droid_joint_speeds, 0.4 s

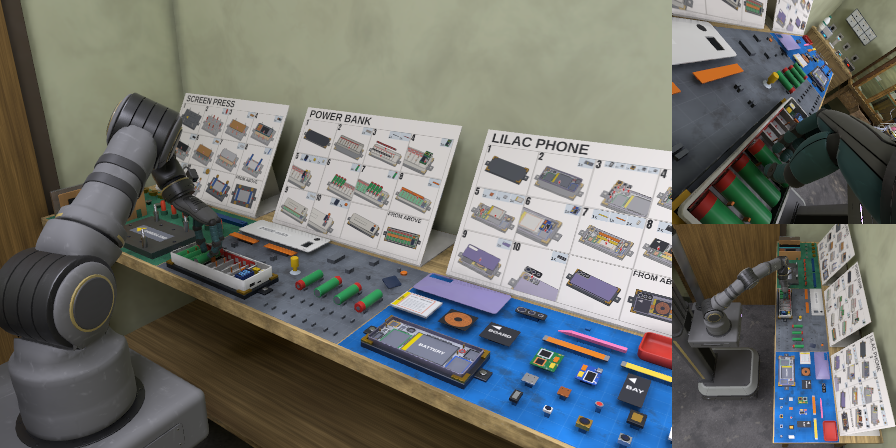R joints -17 50 38 74 -52 96 148, 455 220 47, 1 0 -100, 6 -100 0, 14, tips 13 24 105, 18 52 106, 3 51 106. Torso joints 488. Base. Camera -184 -594 494, 74 57 -37, 60 -80 -2

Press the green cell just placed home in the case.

[0.44, -0.40, 0.26, 0.66, -0.33, -0.77, -0.95, 0.53, 0.000, -0.026, 0.000, 0.000, 0.030, 0.001, 0.000, 0.034, -0.002, 0.000, 0.000, 0.000, 0.000]
